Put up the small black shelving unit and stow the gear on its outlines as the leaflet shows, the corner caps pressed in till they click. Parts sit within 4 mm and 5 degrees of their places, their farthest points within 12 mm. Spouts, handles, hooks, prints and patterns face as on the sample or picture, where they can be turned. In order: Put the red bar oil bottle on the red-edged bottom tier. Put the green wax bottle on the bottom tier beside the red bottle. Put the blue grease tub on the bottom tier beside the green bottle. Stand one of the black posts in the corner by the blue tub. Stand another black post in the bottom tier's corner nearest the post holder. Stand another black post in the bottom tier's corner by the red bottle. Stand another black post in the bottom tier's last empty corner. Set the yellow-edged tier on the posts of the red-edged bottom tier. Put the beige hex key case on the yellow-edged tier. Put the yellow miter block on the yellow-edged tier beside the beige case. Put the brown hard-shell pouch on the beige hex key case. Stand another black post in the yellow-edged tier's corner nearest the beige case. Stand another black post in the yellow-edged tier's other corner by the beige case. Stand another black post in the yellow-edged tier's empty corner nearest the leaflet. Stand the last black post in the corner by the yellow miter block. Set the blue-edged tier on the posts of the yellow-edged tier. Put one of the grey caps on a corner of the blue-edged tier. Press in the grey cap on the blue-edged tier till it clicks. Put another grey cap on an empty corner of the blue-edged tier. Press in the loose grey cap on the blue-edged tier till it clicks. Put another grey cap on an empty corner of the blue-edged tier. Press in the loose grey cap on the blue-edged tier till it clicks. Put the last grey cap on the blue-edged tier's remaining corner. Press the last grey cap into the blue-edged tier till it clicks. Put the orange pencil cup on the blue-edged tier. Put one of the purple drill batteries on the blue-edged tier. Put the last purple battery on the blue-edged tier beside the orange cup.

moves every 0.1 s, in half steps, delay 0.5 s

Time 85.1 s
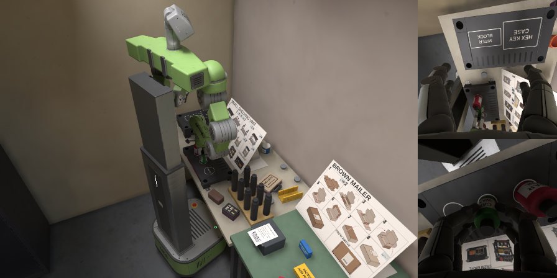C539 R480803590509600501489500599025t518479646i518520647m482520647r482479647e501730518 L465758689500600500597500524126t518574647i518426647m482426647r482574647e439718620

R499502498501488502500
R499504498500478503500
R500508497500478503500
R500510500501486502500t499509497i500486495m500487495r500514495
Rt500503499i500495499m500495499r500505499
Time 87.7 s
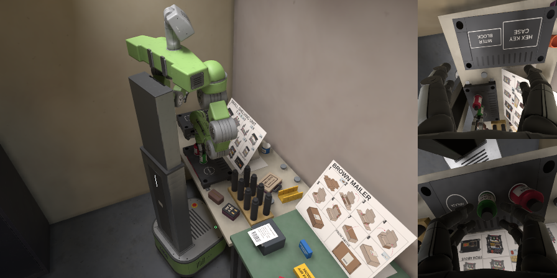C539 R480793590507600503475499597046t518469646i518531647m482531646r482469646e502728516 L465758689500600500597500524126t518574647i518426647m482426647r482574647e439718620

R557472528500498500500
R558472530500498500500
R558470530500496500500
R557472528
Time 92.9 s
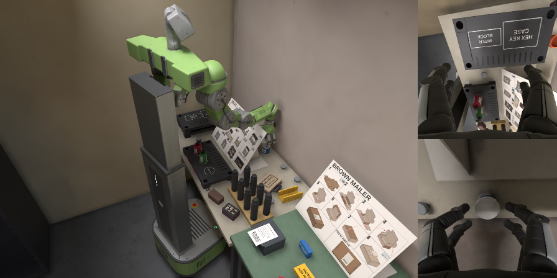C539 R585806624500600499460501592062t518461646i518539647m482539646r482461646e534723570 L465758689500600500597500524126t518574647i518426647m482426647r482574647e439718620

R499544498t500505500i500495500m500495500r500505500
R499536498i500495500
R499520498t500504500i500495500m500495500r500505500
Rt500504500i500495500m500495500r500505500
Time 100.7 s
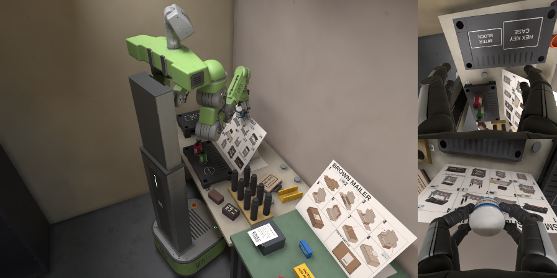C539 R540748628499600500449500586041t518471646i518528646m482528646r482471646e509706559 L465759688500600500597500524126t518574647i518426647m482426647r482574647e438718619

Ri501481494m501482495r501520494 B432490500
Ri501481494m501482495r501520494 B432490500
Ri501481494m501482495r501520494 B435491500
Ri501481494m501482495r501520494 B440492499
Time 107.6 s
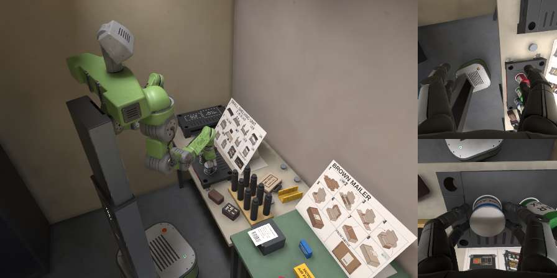C539 R489808568499600501459499591062t519461646i518539647m482539646r482461646e457730499 L415758634500600500597500524126t518574647i518426647m482426647r482574647e388718565

R556454446497434500500t500506499i500491498m500491498r500509498
R558470444497432500500t500504500i500495500m500496500r500504500
R558478444499432498500t500504500i500494499m500495499r500505499
R555482444500432500500t500508498i500488497m500488497r500512497
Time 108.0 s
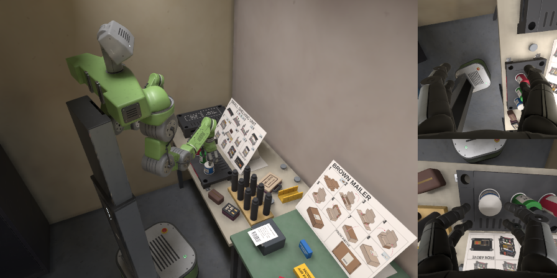C539 R491790566500600501450499586056t519464646i518537647m482536647r482464646e456727496 L415758633500600500597500524126t518574647i518426647m482426647r482574647e388718565

R555480444499432498500t500501500i500498500m500499500r500501500
R555480444499432498500t500505499i500493499m500493499r500507499
R555480444499432498500t500497502i500506502m500506502r500494502
R555480444499432498500t500497501
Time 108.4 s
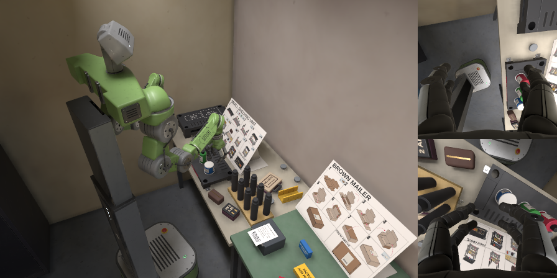C539 R502779555500600501417499556039t519472646i518527646m482527646r482473646e458726493 L415758633500600500597500524126t518574647i518426647m482426647r482574647e388718565

R550482448499436498500
R541488458499448498500
R528494471499464498500
R513504484499482498500
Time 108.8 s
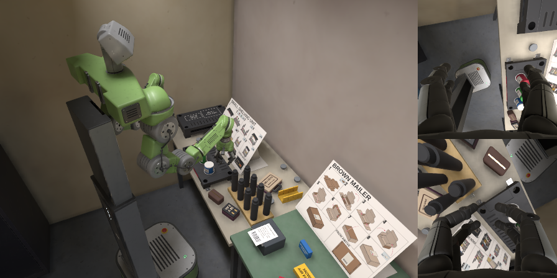C539 R514775544500600501401500511028t519477645i518521645m482521645r482479645e460727490 L415758633500600500597500524126t518574647i518426647m482426647r482574647e388718565

R502512493
R499510498
R499502498500500500500
R499498498
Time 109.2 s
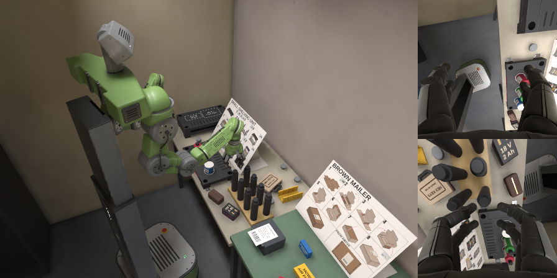C539 R524772534500600500405500468036t519474646i518526647m482526646r482474646e464727489 L415758633500600500597500524126t518574647i518426647m482426647r482574647e388718565

hold
hold
hold
R499516498
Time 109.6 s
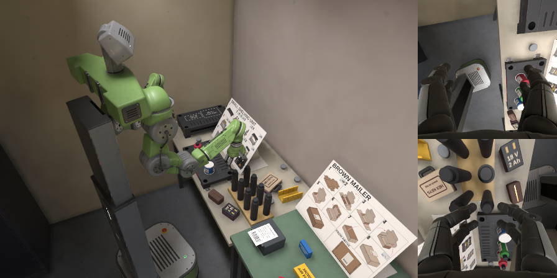C539 R526774532500600500408500460036t519474646i518526647m482526646r482474646e464728489 L415758633500600500597500524126t518574647i518426647m482426647r482574647e388718565

R500534500
R500544500
R500546500
R497548500
R497546500t500502500i500497500m500498500r500502500
R499544498t500504500i500495500m500496500r500504500
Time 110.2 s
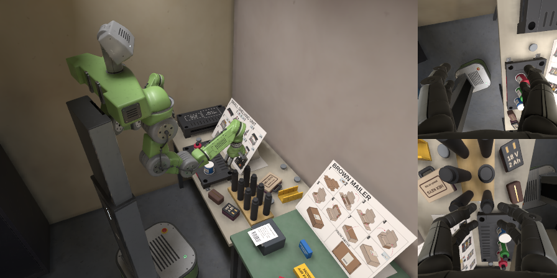C539 R526775532500600500408500460036t519474646i518526647m482526646r482474646e464729489 L415758633500600500597500524126t518574647i518426647m482426647r482574647e388718565

R497538497t500504500i500495500m500496500
R499522498t500504500i500495500m500496500r500504500
R499506498t500504500i500495500m500496500r500504500
Rt500504500i500495500m500496500r500504500
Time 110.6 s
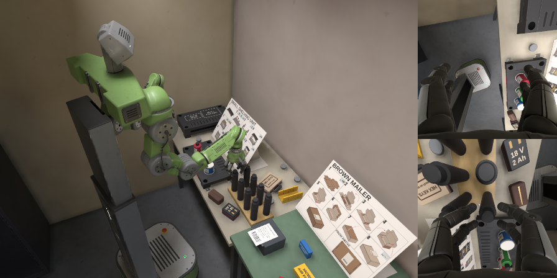C539 R526785532500600500408500460036t519474646i518526647m482526646r482474646e464732488 L415758633500600500597500524126t518574647i518426647m482426647r482574647e388718565

Rt500504500i500495500m500496500r500504500
Rt500504500i500495500m500496500r500504500
Rt500504500i500495500m500496500r500504500
Rt500499500i500500499m500499500r500499500
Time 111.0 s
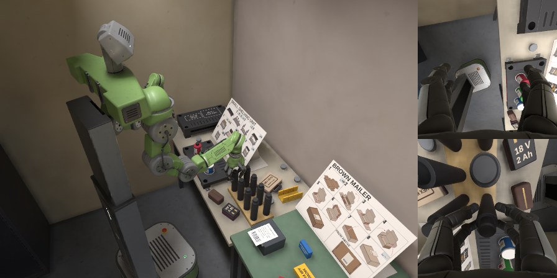C539 R526792532500600500408500460026t519478646i518521647m482522646r482478646e463734488 L415758633500600500597500524126t518574647i518426647m482426647r482574647e388718565

R499498498t500502499i500495498m500495499r500505499
R499486498t500506497i500490495m500491496r500510496
R499470498t500509497i500487495m500487495r500515495
R500462500
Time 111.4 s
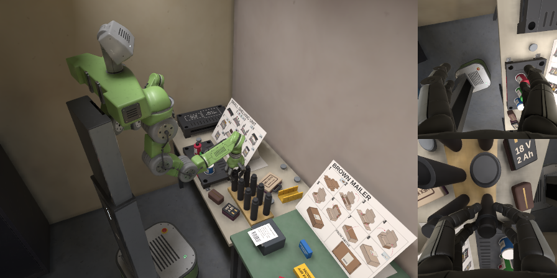C539 R526792532500600500408500460017t519483646i518516647m482518646r482482646e463735488 L415758633500600500597500524126t518574647i518426647m482426647r482574647e388718565

R499464498m500490496r500513495
R499476498
Rm500489496
hold
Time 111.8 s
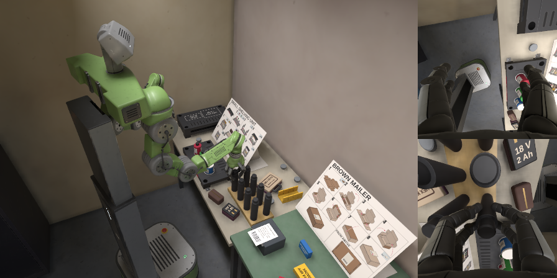C539 R526791532500600500408500460013t519485646i518514646m482516646r482483646e463734488 L415758633500600500597500524126t518574647i518426647m482426647r482574647e388718565

hold
R493482501 L520498489500508500500
R483468504 L542498478500516500500
R455468511e479498494 L567500465500526500500
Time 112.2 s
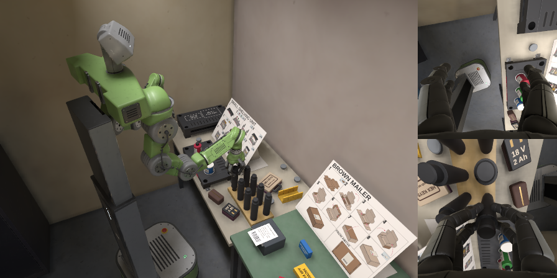C539 R526785532500600500408500460010t519486646i518513646m482515646r482484646e463732488 L415758633500600500597500524126t518574647i518426647m482426647r482574647e388718565

R427482519501500502500e463504487 L581500457502530499500
R409492525 L575500459502528499500
R402496529 L556498467499522498500
R401498530502500499500 L529498481499512498500
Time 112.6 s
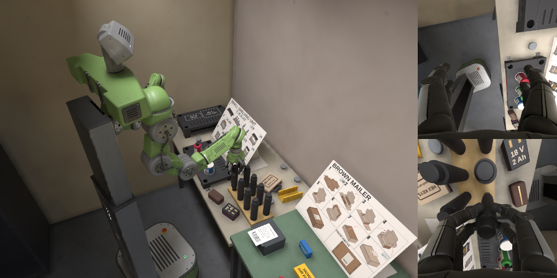C539 R525783533500600500408500460010t519486646i518513646m482515646r482484646e463732488 L417758632500600500598500520126t518574647i518426647m482426647r482574647e388718565

R402498529 L509498492
R406500528
R412500526
R433504519
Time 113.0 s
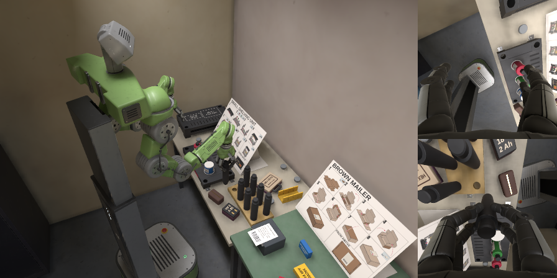C539 R511779537500600500408500460010t519486646i518513646m482515646r482484646e457732485 L432758624500600501600500501126t518574647i518426647m482426647r482574647e390718563

R456508513
R478514505
R493512501
R499508498
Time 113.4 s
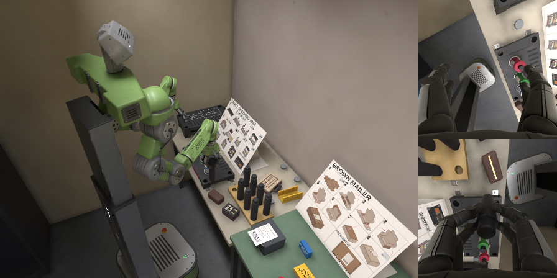C539 R491779543502600501408502460010t519486646i518513646m482515646r482484646e449732480 L435758623500600500600500498126t518574647i518426647m482426647r482574647e391718563

R499504498503500500500
hold
Ri501490497
hold
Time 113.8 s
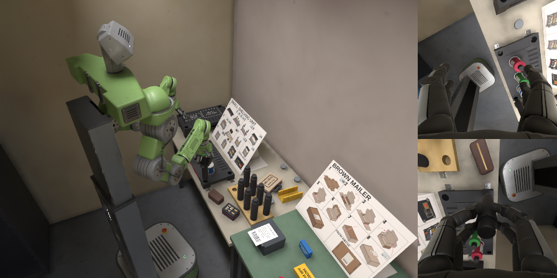C539 R483781546501600501408501460010t519486646i518513646m482515646r482484646e447732479 L435758623500600500600500498126t518574647i518426647m482426647r482574647e391718563

hold
R502506499
R502512499
R499514498t499504498i501492497m501491497r501511496
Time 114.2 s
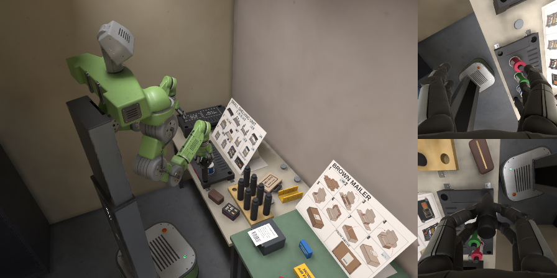C539 R483782546501600502408502460010t519486646i518513646m482515646r482484646e447732478 L435758623500600500600500498126t518574647i518426647m482426647r482574647e391718563

R499514498499500498500i501492497m501491497r501511496
R497516497i501492497m501491497r501511496
R497518497i501492497m501491497r501511496
R497516497t499506498i501491497m501490496r501512495
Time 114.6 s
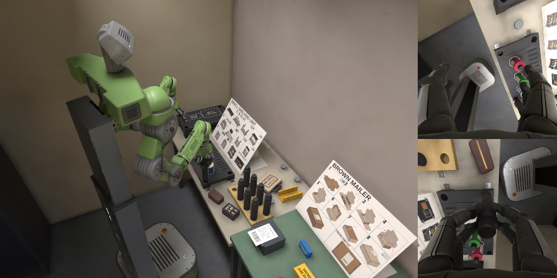C539 R484783546501600502408502460010t519486646i518513646m482515646r482484646e447732478 L435758623500600500600500498126t518574647i518426647m482426647r482574647e391718563

Ri501491497m501489496r501513495
Ri501491497m501489496r501512495
Ri501491497m501489496r501512495
Rt500504499i501493498m501492498r501509497
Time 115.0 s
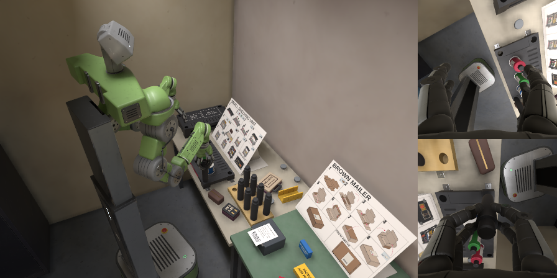C539 R484785546502600502408502460010t519486645i518513646m482515646r482484646e447733478 L435758623500600500600500498126t518574647i518426647m482426647r482574647e391718563

R499506496t500501499i500498499m500497499r500503499
R499504496t500499500i500501500m500501500r500500501
Rt500499500m500501500r500499500
Rt500498500i500502500m500502500r500499500
R499502498t500498500i500502500m500502500r500499499
R499504498t500494500i500508500m500505500r500495500
R499518498498500501500t500489500i500515500m500511500r500489500
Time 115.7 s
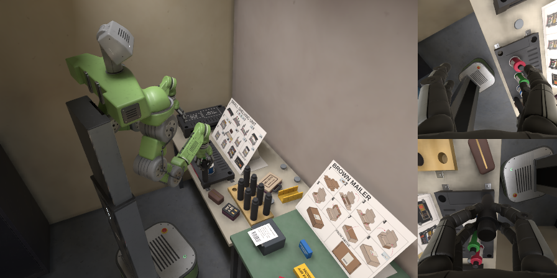C539 R484786546502600502408502460010t519486645i518513646m482515645r482483645e447734478 L435758623500600500600500498126t518574647i518426647m482426647r482574647e391718563

R500532500t500490501i500514501
R501544502498500501500i500507501m500506501r500495501
R500550500
R500542500
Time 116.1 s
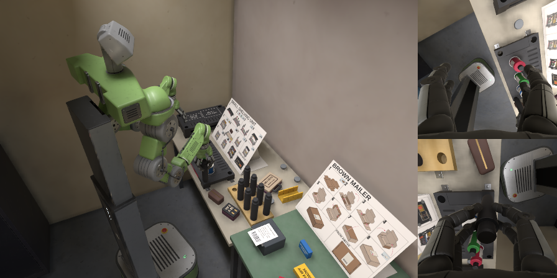C539 R484787546501600501408502460016t519484645i518515646m482519646r482481646e447734478 L435758623500600500600500498126t518574647i518426647m482426647r482574647e391718563

R499532498500500500500r500501500
R497526497
R496534493
R495544488
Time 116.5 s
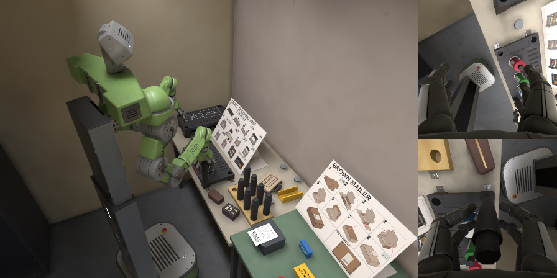C539 R484793546500600500408500460039t519473646i518529646m482528646r482471646e447735479 L435758623500600500600500498126t518574647i518426647m482426647r482574647e391718563

R494550487
R494546487
R497532490
R498516491
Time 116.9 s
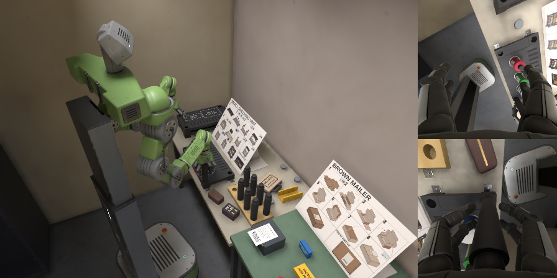C539 R484799547501600500408501460040t519473646i518528647m482529647r482472647e447737479 L434758623500600500600500498126t518574647i518426647m482426647r482574647e391718563

R498500494
R499482496
R499466498
R499464498
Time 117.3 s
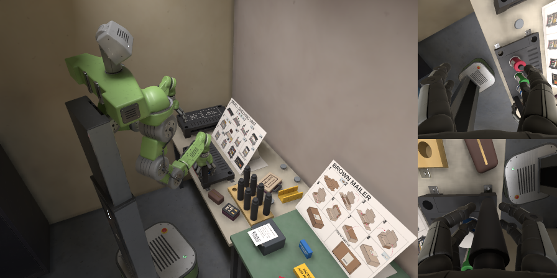C539 R484802547501600501408501460039t519473646i518528647m482529647r482472647e447737479 L434758623500600500600500498126t518574647i518426647m482426647r482574647e391718563

R497476497
hold
hold
hold
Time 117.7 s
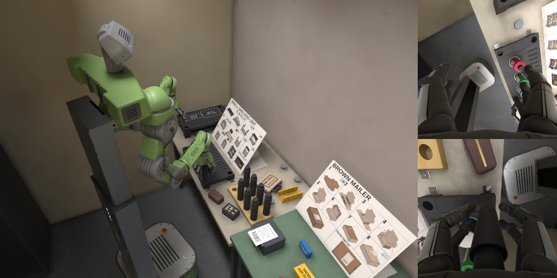C539 R484800546500600499408500460039t519473646i518528647m482529647r482472647e447737479 L435758623500600500600500498126t518574647i518426647m482426647r482574647e391718563

R502480499
R500454497
R499426498
R500408497
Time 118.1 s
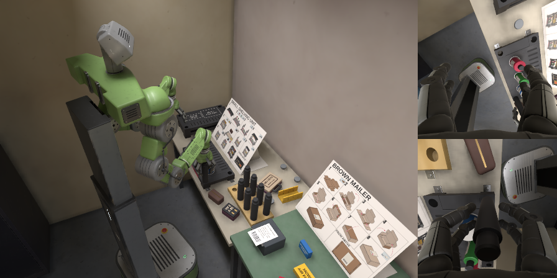C539 R484796546500600500408500460039t519473646i518528647m482529647r482472647e447736479 L435758623500600500600500498126t518574647i518426647m482426647r482574647e391718563

R508396501
R523400502t499501500i500498500m500498500r500502500
R553428508t499503500i500494499m500494499r500506499e527472540
R583460509t500501500i500498500m500498500r500502500e539484548
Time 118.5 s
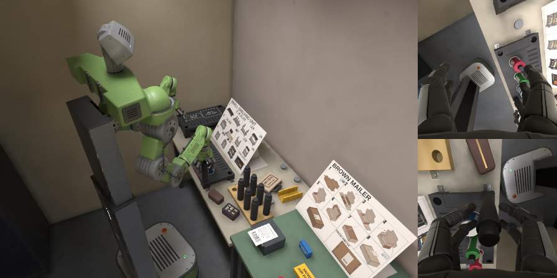C539 R484790546500600500408500460039t519473646i518528647m482529647r482472647e447735479 L435758623500600500600500498126t518574647i518426647m482426647r482574647e391718563

R602488507
R608502502
R607510495r500499500
R606508487
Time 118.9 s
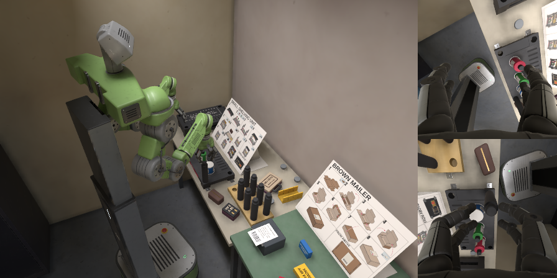C539 R487770547500600500408500460038t518473646i518527647m482528647r482473647e449728481 L435758623500600500600500498126t518574647i518426647m482426647r482574647e391718563

R604508481
R604508479
R603510474
R596510472
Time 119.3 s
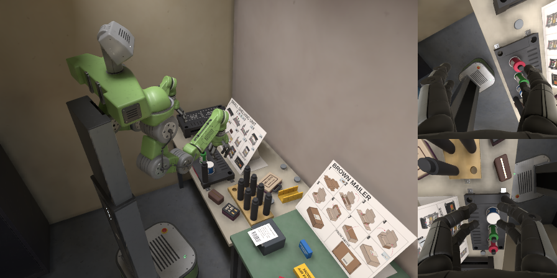C539 R508768548499600499408499460035t519474646i518526647m482526647r482475647e458726491 L435758623500600500600500498126t518574647i518426647m482426647r482574647e391718563

R573510476
R550510482
R525512490
R506514495
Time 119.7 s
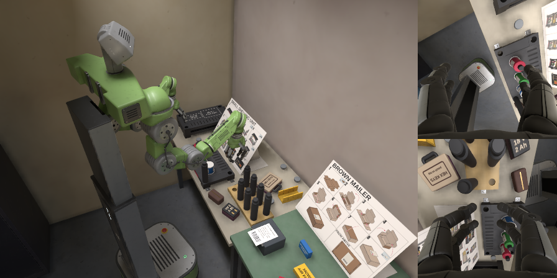C539 R530770544499600500408499460036t519474646i518526647m482526647r482474647e470725496 L435758623500600500600500498126t518574647i518426647m482426647r482574647e391718563

hold
hold
L499500498
R499500498
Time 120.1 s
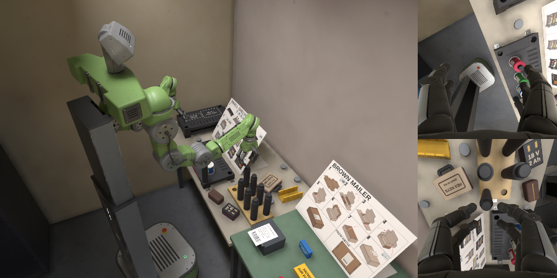C539 R544772540499600500408499460036t519474646i518526647m482526647r482474647e480724498 L435758623500600500600500498126t518574647i518426647m482426647r482574647e391718563

R499502498
R499516498
R497532500
R497542500
R497546500
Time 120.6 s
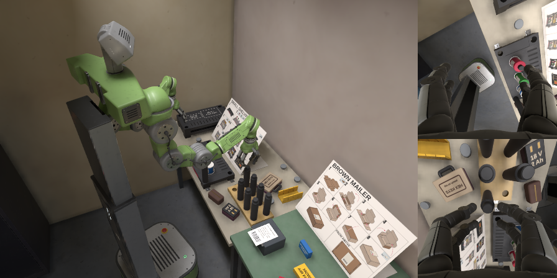C539 R544774540500600500408500460036t519474646i518526647m482526647r482474647e480725498 L435758623500600500600500498126t518574647i518426647m482426647r482574647e391718563

R499546498
R499546498t500502500i500497500m500497500r500503500
R499542498t500504500i500495500m500495500r500505500
R497538497t500504500i500495500m500495500r500505500
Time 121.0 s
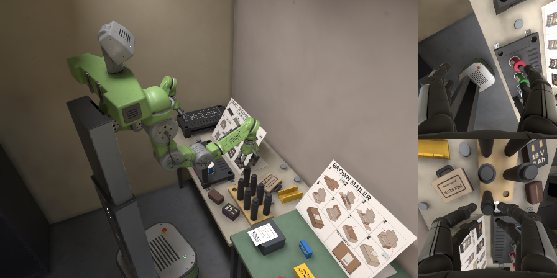C539 R544777540500600500408500460036t519474646i518526647m482526647r482474647e480726498 L435758623500600500600500498126t518574647i518426647m482426647r482574647e391718563

R499522498t500504500i500495500m500495500r500505500
Rt500504500i500495500m500495500r500505500
Rt500504500i500495500m500495500r500505500
Rt500504500i500495500m500495500r500505500
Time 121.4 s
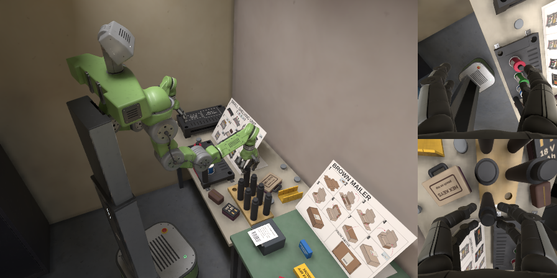C539 R544787540500600500408500460035t519474646i518525647m482525647r482474647e480729498 L435758623500600500600500498126t518574647i518426647m482426647r482574647e391718563

Rt500504500i500495500m500495500r500505500
Rt500504501i500500499m500499500r500500499
Rt500502499i500495498m500495498r500505498
R499496498t500505498i500489496m500490496r500511496
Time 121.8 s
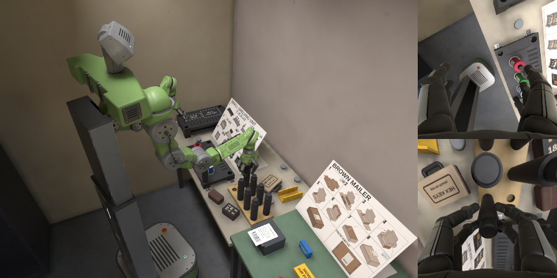C539 R544792540500600500408500460023t519480646i518519647m482519647r482481647e479730498 L435758623500600500600500498126t518574647i518426647m482426647r482574647e391718563

R499484498t500507496i500485494m500486494r500515494
R497470500i500486495r500514495
R497462500t499507497i500487495m500490496r500512495
R499464498t499507497
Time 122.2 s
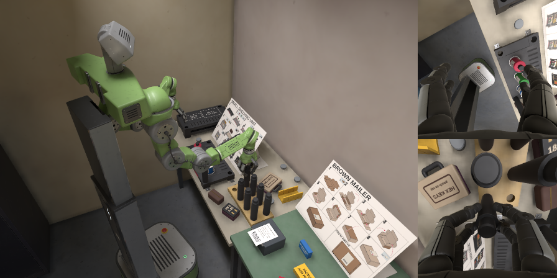C539 R544792540500600500408500460017t519484647i518517647m482516647r482483647e479730497 L435758623500600500600500498126t518574647i518426647m482426647r482574647e391718563

R499476498
hold
hold
hold
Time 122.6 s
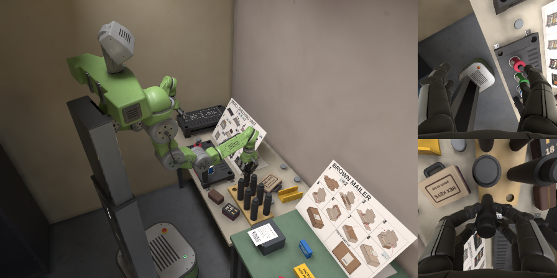C539 R544790540500600500408500460014t519484646i518515646m482513646r482485646e479729497 L435758623500600500600500498126t518574647i518426647m482426647r482574647e391718563

R494482502
R486468509
R467468530
R447480549
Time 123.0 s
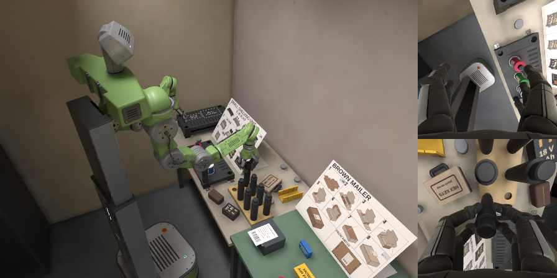C539 R544785540500600500408500460014t519484646i518514646m482513646r482486646e479728498 L435758623500600500600500498126t518574647i518426647m482426647r482574647e391718563

R432490562
R430494566
R430498563
R438498559502500499500
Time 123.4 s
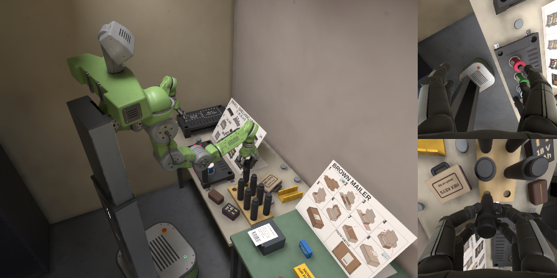C539 R542781541500600500408500460014t519484646i518514646m482513646r482486646e479727498 L435758623500600500600500498126t518574647i518426647m482426647r482574647e391718563

R452504542
R469510525
R485512510
R494512502
